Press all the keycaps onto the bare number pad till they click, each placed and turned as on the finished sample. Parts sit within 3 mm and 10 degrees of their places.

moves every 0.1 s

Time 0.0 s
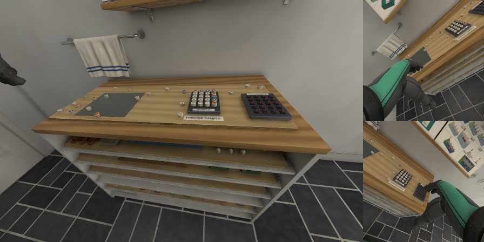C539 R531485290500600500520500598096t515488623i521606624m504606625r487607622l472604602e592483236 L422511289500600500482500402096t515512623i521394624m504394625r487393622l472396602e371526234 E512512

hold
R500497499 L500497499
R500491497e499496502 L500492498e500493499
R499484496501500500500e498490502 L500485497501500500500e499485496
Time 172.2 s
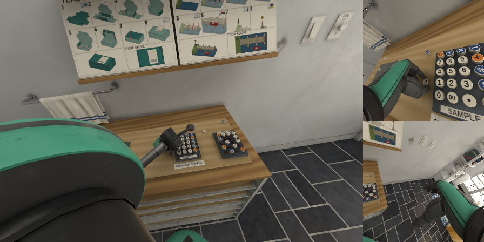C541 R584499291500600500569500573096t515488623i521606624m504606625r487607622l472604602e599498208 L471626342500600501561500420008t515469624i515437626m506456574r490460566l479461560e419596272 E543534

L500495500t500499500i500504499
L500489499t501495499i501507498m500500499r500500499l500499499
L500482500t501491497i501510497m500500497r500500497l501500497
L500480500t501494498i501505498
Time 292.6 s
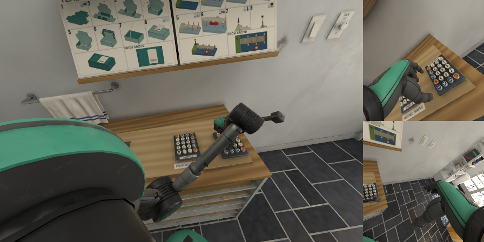C541 R584499291500600500569500573096t515488623i521606624m504606625r487607622l472604602e598498208 L538600335500600500503500400044t515493625i515412626m506456574r490460566l478461560e475602284 E543534

L500462499500547500500e475488544
L499467499500542500500e480486540
L499472500500535500500
L500481500499523500500
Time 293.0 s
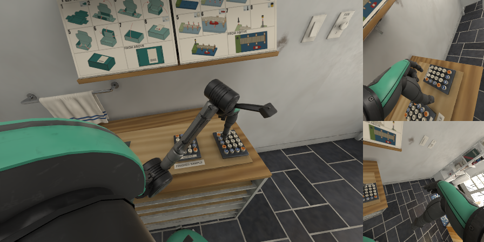C541 R584499291500600500569500573096t515488623i521606624m504606625r487607622l472604602e598497208 L538584334500600501441501420053t515500624i515406625m506456574r490460566l478461560e468598298 E543534

L500490500499512500500
L500497500499504500500
L500499500500501500500
hold
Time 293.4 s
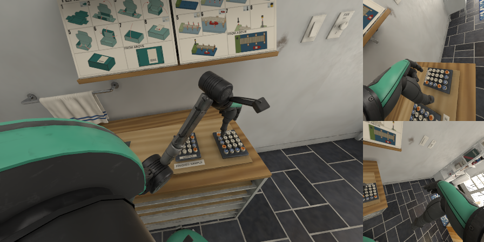C541 R584499291500600500569500573096t515488623i521606624m504606625r487607622l472604602e598497208 L538581335500600500432501427054t515500624i515406625m506456574r490460566l478461560e469597300 E543534

hold
hold
hold
hold
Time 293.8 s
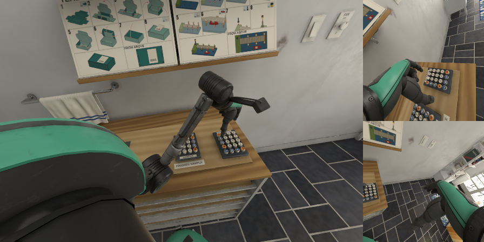C541 R584499291500600500569500573096t515488623i521606624m504606625r487607622l472604602e598497208 L538581335500600501432501427053t515500624i515406625m506456574r490460566l478461560e469597300 E543534

hold
hold
hold
hold
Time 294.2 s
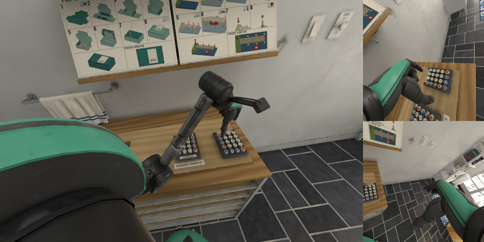C541 R584499291500600500569500573096t515488623i521606624m504606625r487607622l472604602e598497208 L538581335500600501432501427053t515500624i515406625m506456574r490460566l478461560e469597300 E543534

done
